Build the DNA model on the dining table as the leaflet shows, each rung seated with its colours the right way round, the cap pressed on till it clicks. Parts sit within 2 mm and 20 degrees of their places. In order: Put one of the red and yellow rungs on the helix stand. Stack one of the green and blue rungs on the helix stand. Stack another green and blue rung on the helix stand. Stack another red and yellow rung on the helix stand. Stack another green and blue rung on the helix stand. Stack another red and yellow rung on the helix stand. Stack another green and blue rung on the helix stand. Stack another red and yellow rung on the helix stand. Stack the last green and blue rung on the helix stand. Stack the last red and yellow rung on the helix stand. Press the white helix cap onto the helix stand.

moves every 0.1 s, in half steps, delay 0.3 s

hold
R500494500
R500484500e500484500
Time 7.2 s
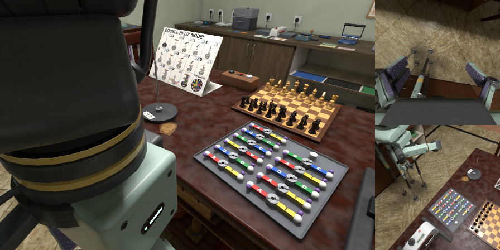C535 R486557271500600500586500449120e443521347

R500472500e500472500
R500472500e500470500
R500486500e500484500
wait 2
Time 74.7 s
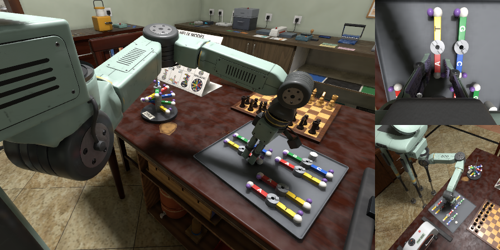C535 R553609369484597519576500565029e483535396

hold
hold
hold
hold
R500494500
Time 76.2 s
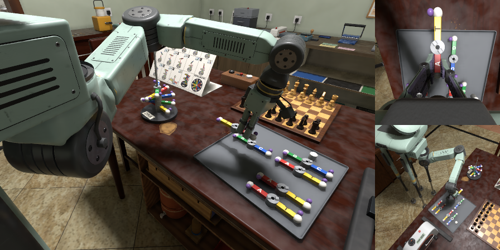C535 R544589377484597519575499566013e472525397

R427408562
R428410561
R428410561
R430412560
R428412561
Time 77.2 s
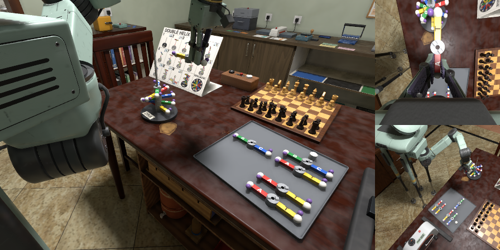C535 R507543408484597519575500566013e431509390

R417506570e445496474
R422508566
R433508558
R453506540
R471504524
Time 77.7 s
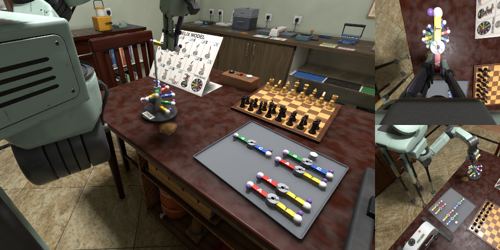C535 R486539426484597519575500566013e418509385

R487502510
hold
R500500500
hold
hold
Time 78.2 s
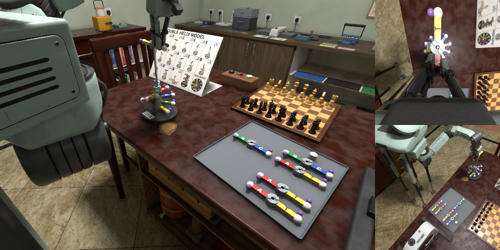C535 R477541434484597519575500566013e412512383

R502502499500502500500
R502504499
R500508500
R498512501
R500512500
R500512500
R500512500
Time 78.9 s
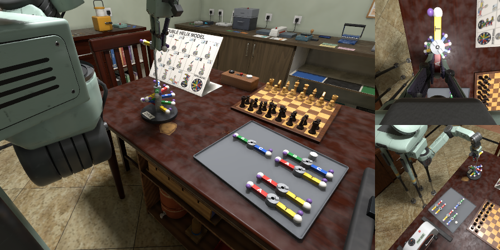C535 R477541434484597519576500565013e411512383

R500512500
R500510500
R500508500
hold
R500502500
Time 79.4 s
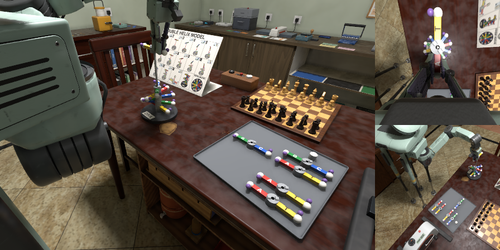C535 R477545434484597519576500565013e410514383

hold
hold
R500510500
R500526500
R500550500
R500572500
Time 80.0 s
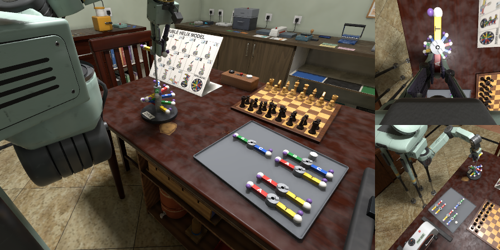C535 R477546434484597519576500565013e410514384

R500594500
R500600500
R500592500e487520500
R500576500e491502494
R500552500
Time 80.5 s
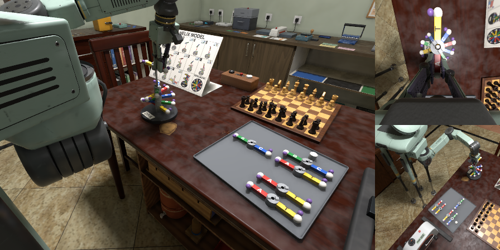C535 R477563434484597519576500565013e407521385

R500532500
R500514500
R499506498
hold
R500502500
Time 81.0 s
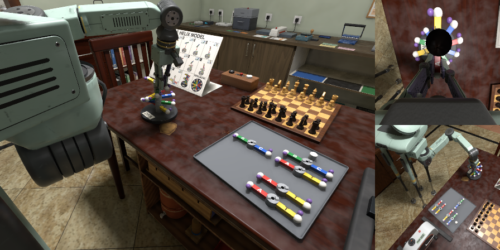C535 R477578434484597519576500565013e405525385

hold
hold
R500502500500500500513
hold
hold
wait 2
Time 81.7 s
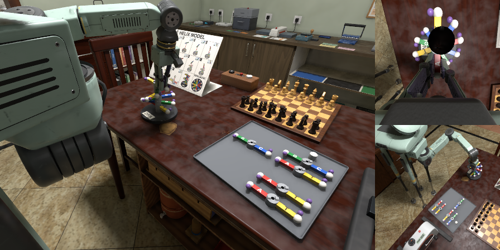C535 R477578434484597520576500565014e405525385

hold
R500496500
R502490499
R508478491
R517466482
R531462464500500500503
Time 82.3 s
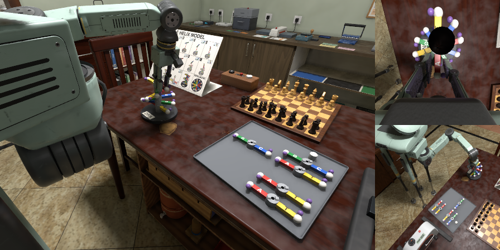C535 R477578434484597519576500565026e405525385

R549466446
R568482427
R581500412
R587518402
R588526401
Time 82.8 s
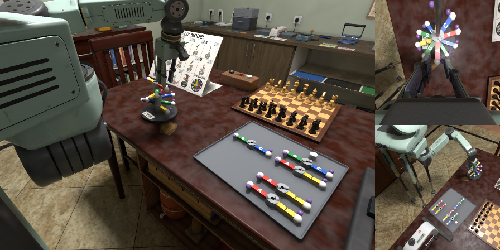C535 R483571427484597520576499565029e408520385

R590530400497500500500
R592532399
R592532399
R590532403
R592532399
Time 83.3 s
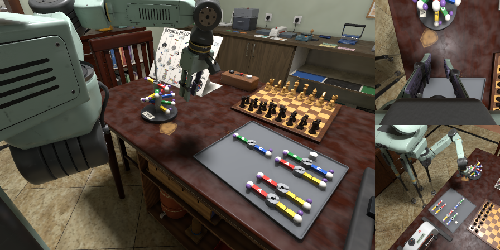C535 R505574403483597520576500565029e425516391

R588530401
R588530401
R592532399
R591532402
R588530401
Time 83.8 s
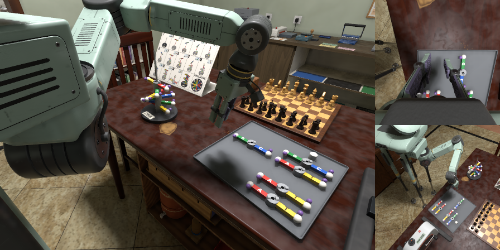C535 R528582377483597519576500565029e454515395

R590530400
R590532400
R586530405
R576526418
R561520434
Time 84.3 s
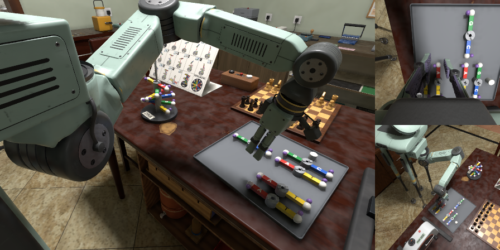C535 R551590351483597519576500565029e488518389

R542514456
R523508478
hold
hold
hold
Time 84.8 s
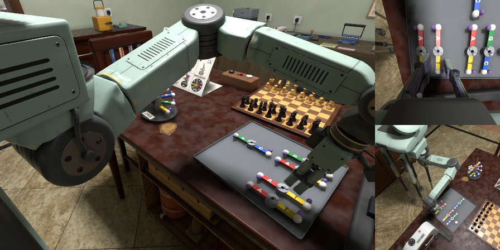C535 R569597331483597519576500565029e511523376

hold
R500512500
R500526500
R500542500
R502548499
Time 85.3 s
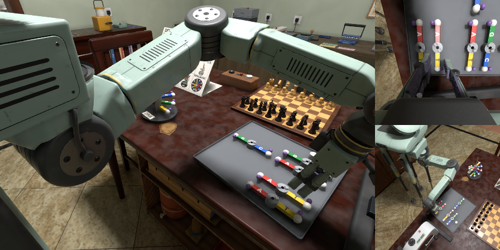C535 R570597330484597519576500565029e511524376

R502544499
R500534500
R498520501
R500510500
hold
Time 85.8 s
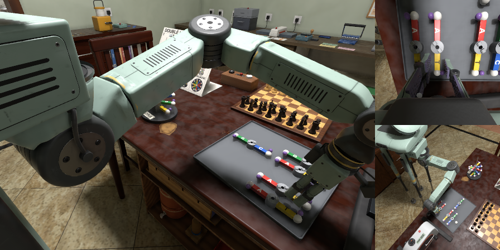C535 R570607330483597519576500565029e513528376

hold
R500500500500500500471
hold
hold
hold
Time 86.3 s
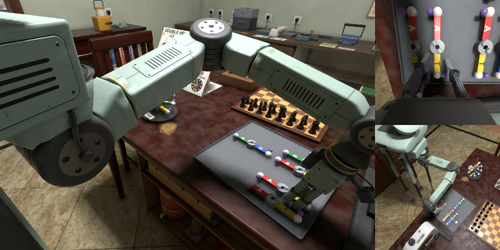C535 R570610330484597519576500565029e513530376

hold
hold
hold
hold
hold
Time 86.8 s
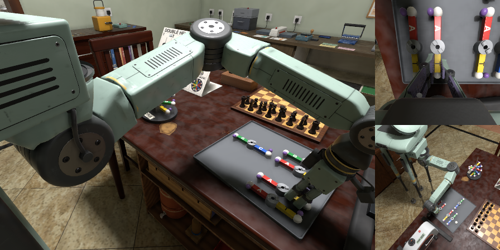C535 R570610330484597519576500565013e513530376

hold
R500492500
R498482501
R494468505500496500500
R488456511500488500500
R473444528500472500500
R455438546500454500500
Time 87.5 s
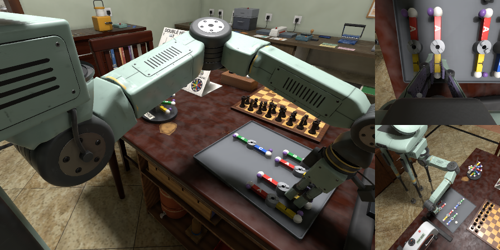C535 R570608330484597519576500565013e513529376

R435436566500434500500
R423440578500422503500e401468552
R415442586500414503500e387492560
R415444586500414503500e380494553
R413442588500412503500
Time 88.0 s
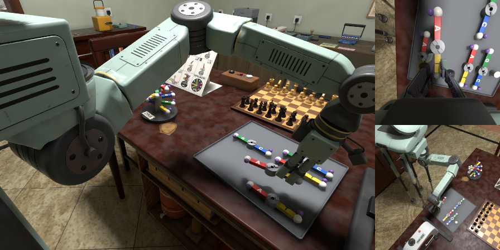C535 R561594339480597513553499585013e501520382

R414440585500414503500e370482527
R415442586500414503500e370498523
R414442589500412503500e367492510
R414442589500412503500
R416442585501414502500e378486487
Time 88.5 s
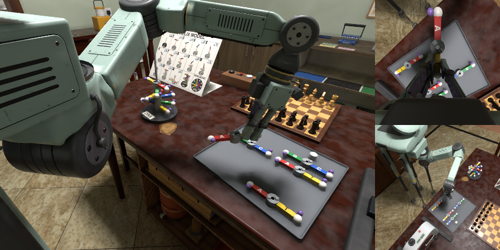C535 R540579361476597495480500598013e469516394

R416442588501412502500e384500485
R416442588498414501500e391496474
R416442588498414501500
R419442586501416502500e413478458
R418442587501414502500e425496466
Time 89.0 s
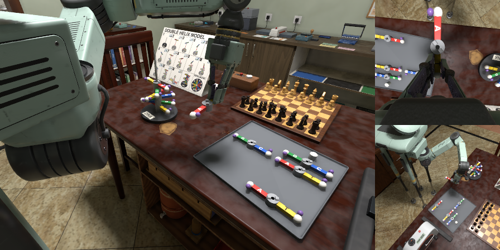C535 R518564383487597480417500555013e437514393

R416442588500414500500e432498466
R418446587498416501500
R418446587501416502500e455486464
R419456586501418502500e461500474
R419468588501420502500
